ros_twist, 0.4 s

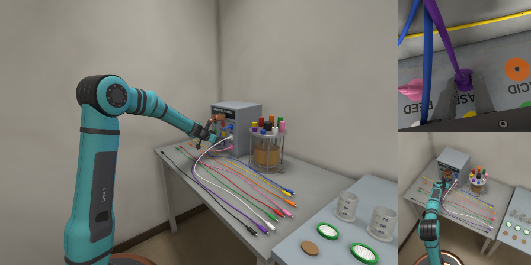R 692 555 821, 78 26 -57, -32 95 0, 22. Base. Camera 345 -469 1251, 19 93 -31, 97 -22 -7

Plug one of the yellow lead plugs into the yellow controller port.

twist: {linear: {x: -0.101, y: -0.001, z: 0.085}, angular: {x: -0.11, y: 0.07, z: 0.11}}
gripper: {position: 0.022}
cmd_vel: {linear: {x: 0.000, y: 0.000}, angular: {z: 0.000}}
